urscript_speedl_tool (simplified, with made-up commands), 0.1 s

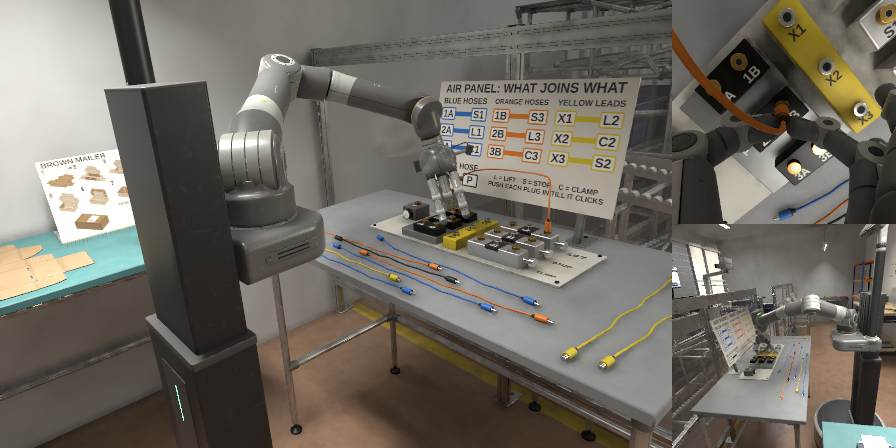R 293 424 1328, 25 97 -3, -13 0 -99, 5, tips 0 -17 159, 30 94 176, 0 12 161, -30 103 173. Base. Camera 521, -3 32 95, 100 8 0

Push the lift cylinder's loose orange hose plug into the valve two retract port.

speedl(in_tool([-0.005, 0.002, 0.010, -0.23, -0.32, 0.03]), a=5)
rq_move(255)
set_thumb([0.000, 0.000, 0.000])
set_index([0.000, 0.000, 0.000])
set_middle([0.000, 0.000, 0.000])
set_ring([0.000, 0.000, 0.000])
set_base([0.000, 0.000, 0.00])
